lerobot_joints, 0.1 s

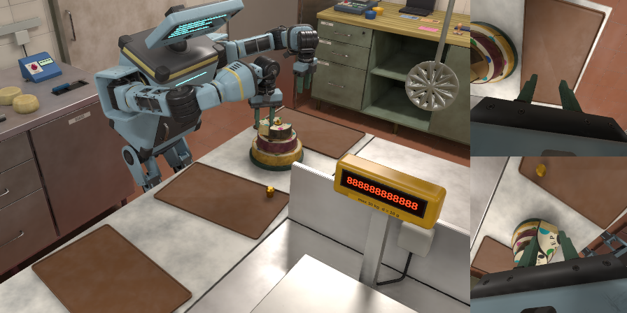R joints 122 7 -82 79 99 -101 -68, 492 16 223, -1 -1 -100, -62 -78 1, 40. L joints 120 71 -79 111 99 -106 41, 425 385 211, 0 0 -100, 1 100 0, 44. Torso joints 448. Base. Camera 1330 -1153 1003, -54 65 -54, 77 64 -1
{"right_j1.pos": 122.1, "right_j2.pos": 7.0, "right_j3.pos": -82.2, "right_j4.pos": 78.7, "right_j5.pos": 98.7, "right_j6.pos": -101.3, "right_j7.pos": -68.3, "right_grip.pos": 37, "left_j1.pos": 119.9, "left_j2.pos": 70.7, "left_j3.pos": -79.3, "left_j4.pos": 110.7, "left_j5.pos": 99.2, "left_j6.pos": -106.2, "left_j7.pos": 40.8, "left_grip.pos": 40, "t1.pos": 448.1, "forward.pos": 0.0, "left.pos": 0.0, "turn_left.pos": 0.0}

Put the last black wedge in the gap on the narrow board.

{"right_j1.pos": 122.1, "right_j2.pos": 4.2, "right_j3.pos": -82.1, "right_j4.pos": 75.8, "right_j5.pos": 97.9, "right_j6.pos": -101.0, "right_j7.pos": -69.1, "right_grip.pos": 34, "left_j1.pos": 119.9, "left_j2.pos": 70.7, "left_j3.pos": -79.3, "left_j4.pos": 110.7, "left_j5.pos": 99.3, "left_j6.pos": -106.2, "left_j7.pos": 40.9, "left_grip.pos": 40, "t1.pos": 448.0, "forward.pos": 0.1, "left.pos": 0.1, "turn_left.pos": 0.0}
